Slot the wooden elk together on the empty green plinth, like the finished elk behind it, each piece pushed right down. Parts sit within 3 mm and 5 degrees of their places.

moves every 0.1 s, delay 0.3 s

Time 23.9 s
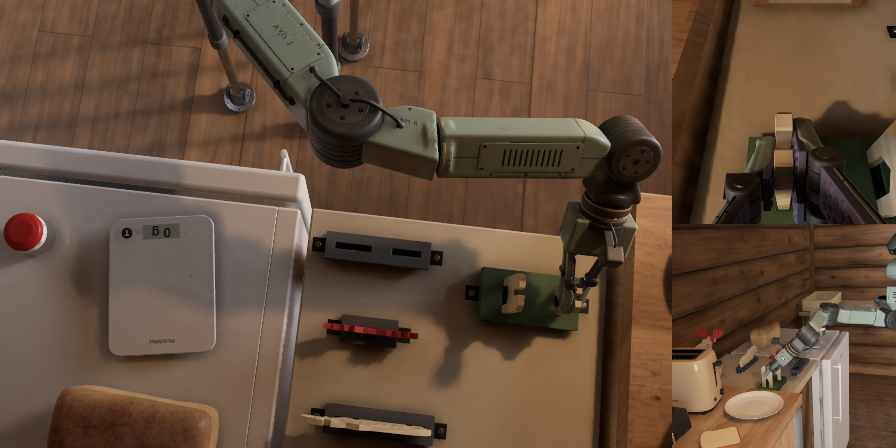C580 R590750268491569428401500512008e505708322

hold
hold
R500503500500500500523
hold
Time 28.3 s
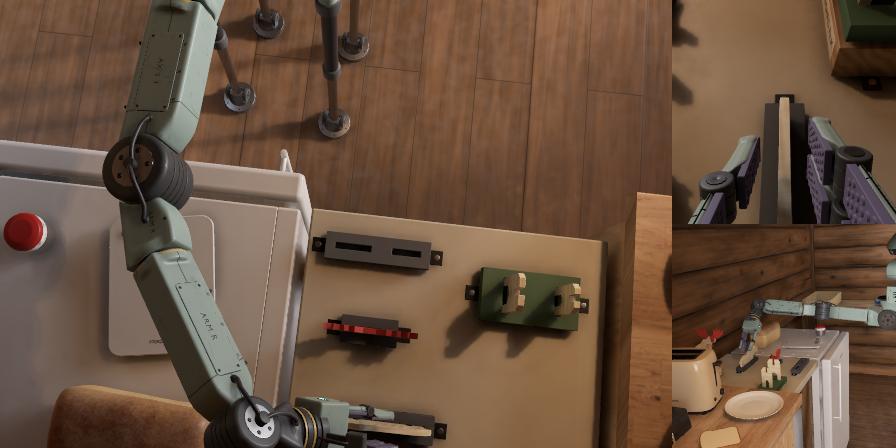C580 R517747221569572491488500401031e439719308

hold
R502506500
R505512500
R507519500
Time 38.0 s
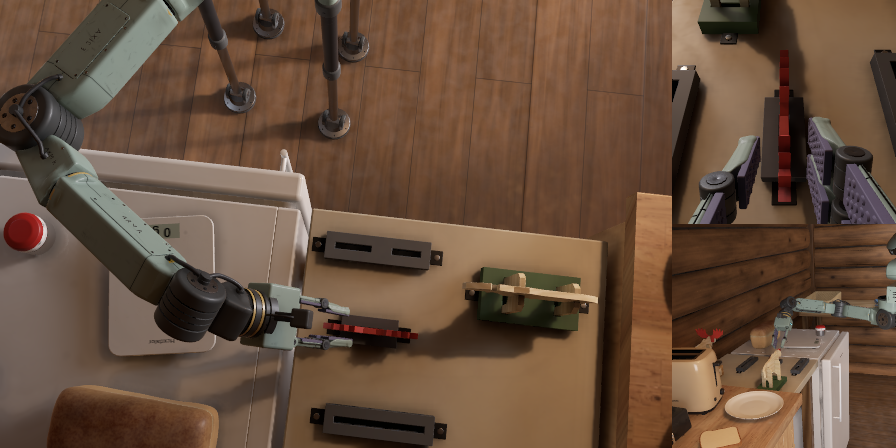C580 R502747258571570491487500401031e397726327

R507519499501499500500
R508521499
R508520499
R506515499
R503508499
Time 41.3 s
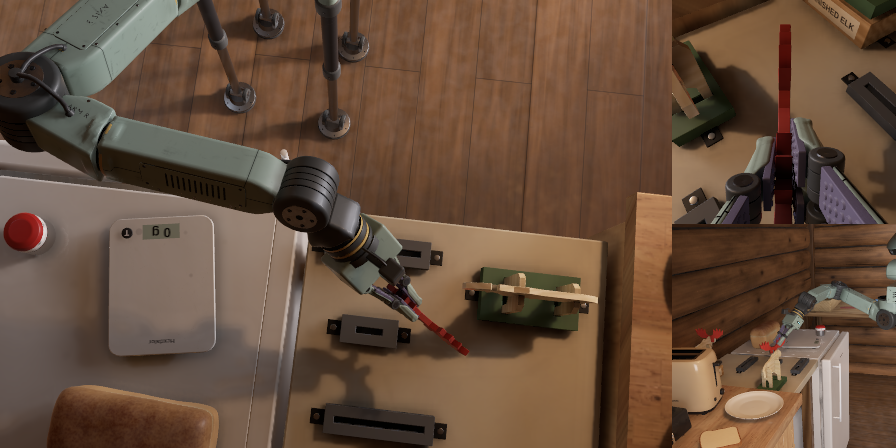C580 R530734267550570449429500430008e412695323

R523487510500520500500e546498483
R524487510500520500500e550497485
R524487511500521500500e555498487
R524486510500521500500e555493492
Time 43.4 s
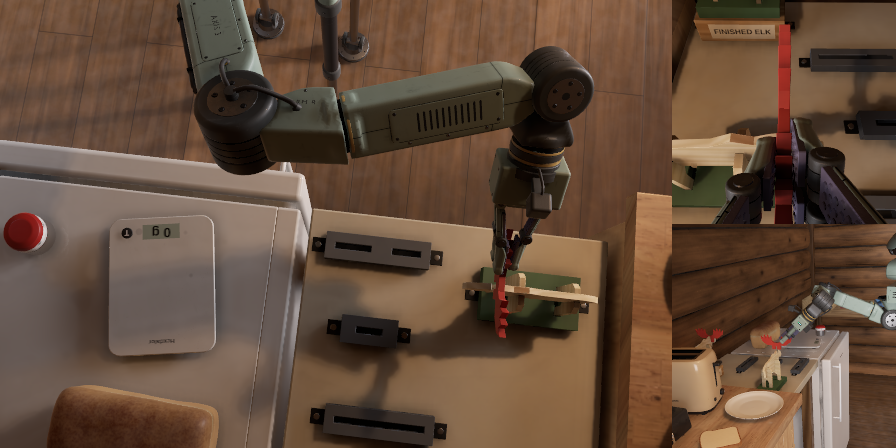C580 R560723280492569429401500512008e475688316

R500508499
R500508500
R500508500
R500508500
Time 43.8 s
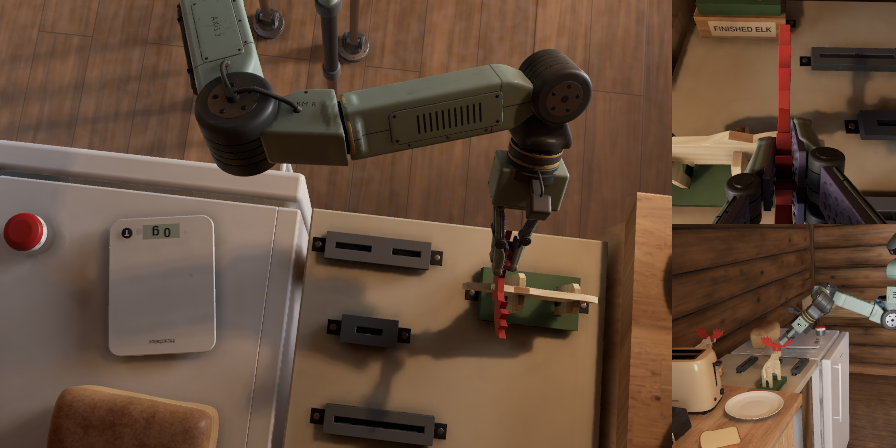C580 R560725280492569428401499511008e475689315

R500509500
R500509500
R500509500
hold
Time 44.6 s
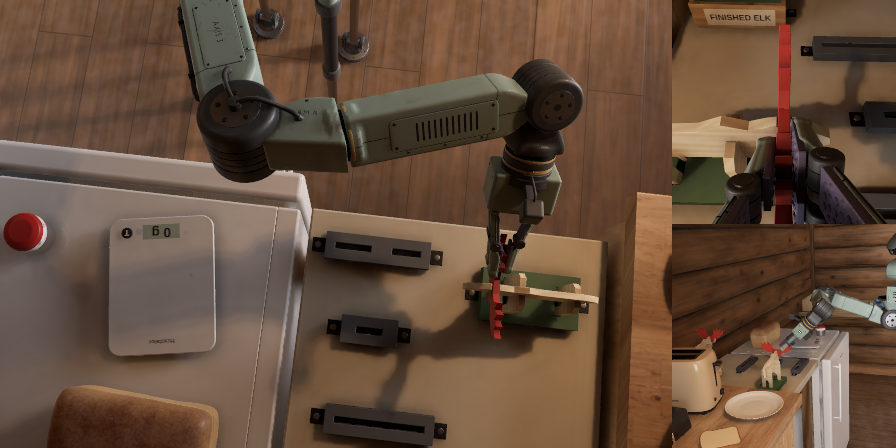C580 R560731280492569428401499511008e475691314

hold
hold
hold
hold
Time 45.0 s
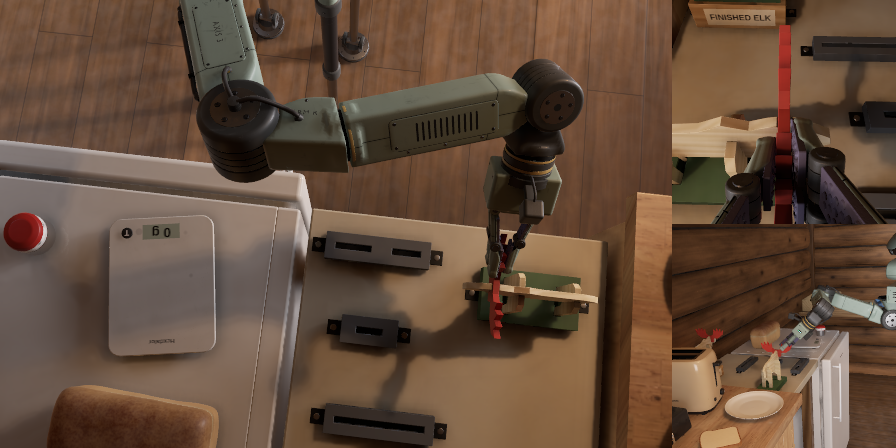C580 R560731280492569428401499511013e475691314

hold
R500499500
R500492501
R500482503
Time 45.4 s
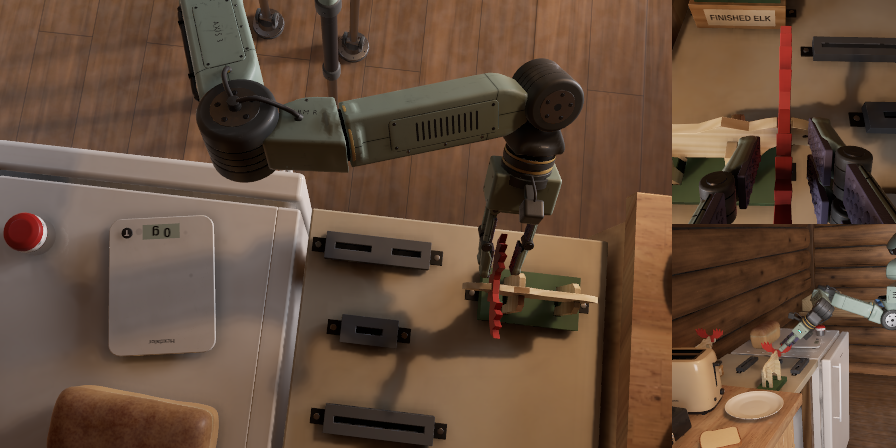C580 R560731280492569428401499511031e475691314

R500466504
R501454505500500500540
R501447503500500500540
R501449502500500500540
R500459500500500500540
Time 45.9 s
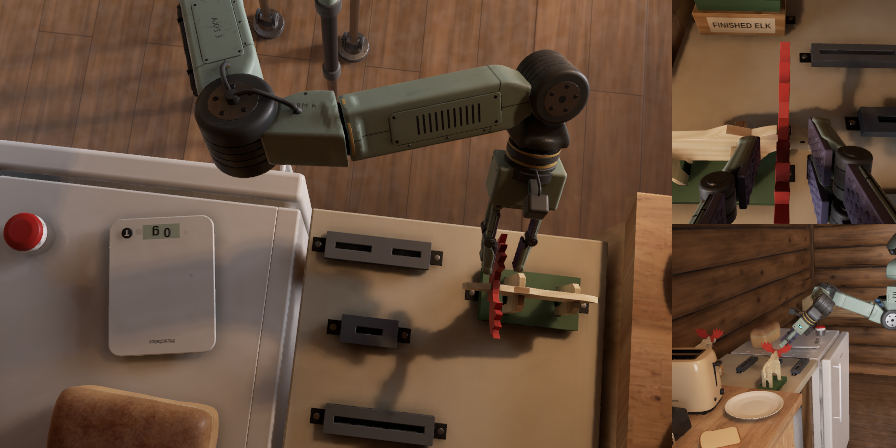C580 R560721281492569428401499511031e475685317

R499474500500500500538
R500487500
R500495500
hold
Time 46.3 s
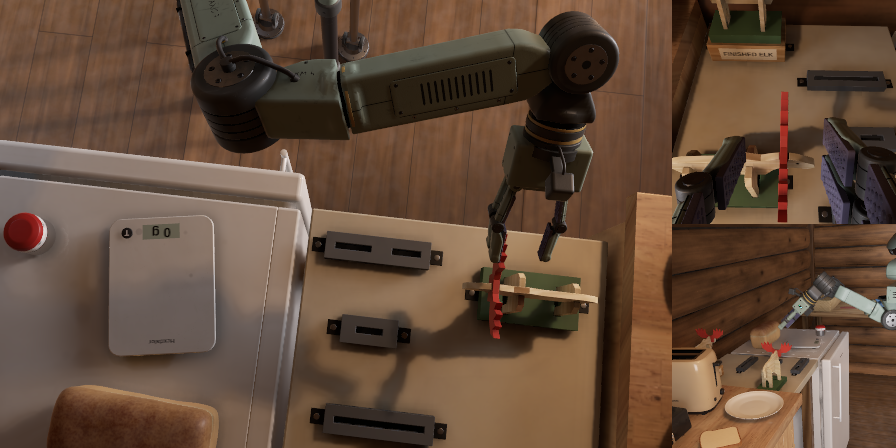C580 R560703282492570429401499511060e476678321

hold
hold
hold
hold
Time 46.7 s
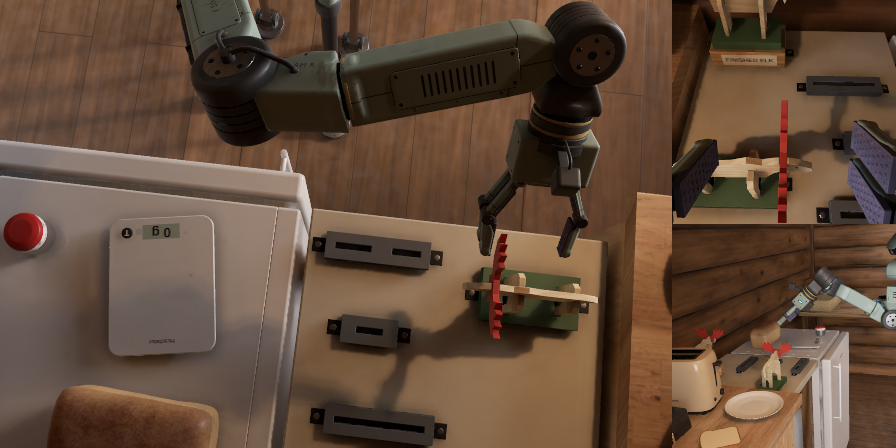C580 R560700282492570429401499511084e477678321

hold
hold
hold
hold
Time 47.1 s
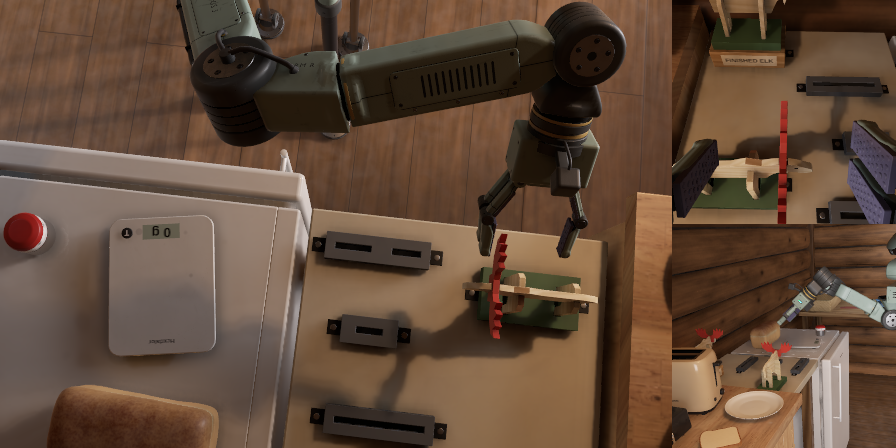C580 R560700282492570429401499511085e477678321

hold
hold
hold
hold
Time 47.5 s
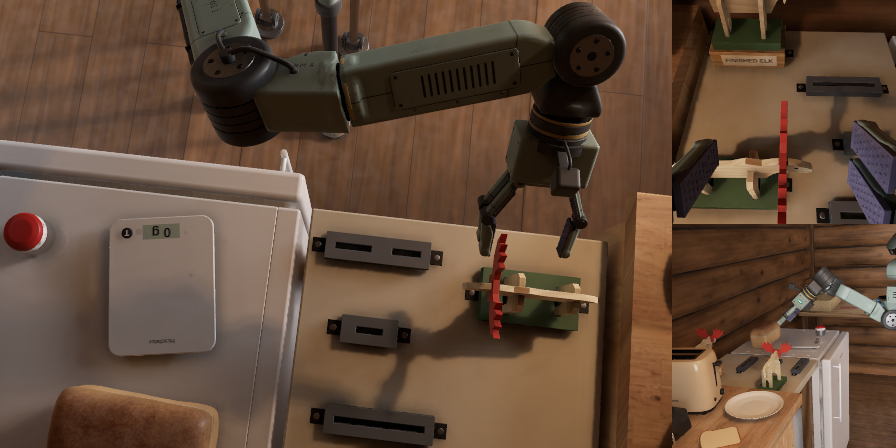C580 R560700282492570429401499511085e477678321

done
